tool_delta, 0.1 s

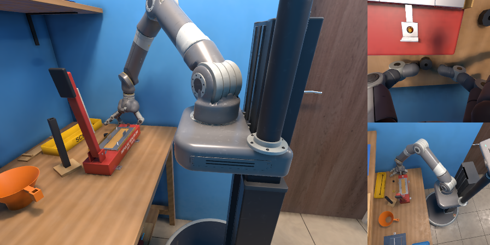R -319 487 984, -12 99 2, -98 -12 13, 33, tips 0 -30 158, 30 125 157, 0 27 160, -30 125 157. Base. Camera 511, 0 43 90, 100 1 0

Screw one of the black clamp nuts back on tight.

R500498510500500500498t500504500i500500500m500498501r500500501 B500500500
